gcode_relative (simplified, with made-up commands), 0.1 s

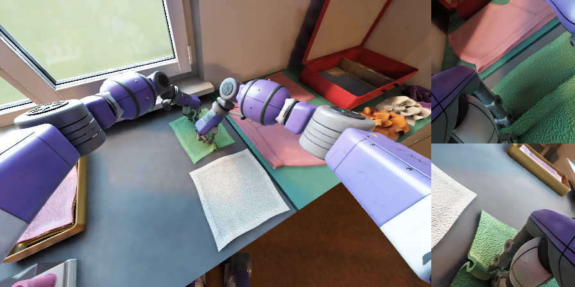R 527 31 17, 0 1 -100, -44 90 1, 0, tips 14 35 125, 25 47 125, 6 50 126, -10 41 57. L 661 96 16, 1 -1 -100, -44 90 -1, 0, tips 16 -29 123, 24 -44 124, 6 -44 123, -10 -41 57. Base. Head 0 55. Camera 180 0 495, 57 0 -82, 0 -100 0

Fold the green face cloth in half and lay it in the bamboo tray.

T1 M100 (ring) 0.0 1.3 -1.2
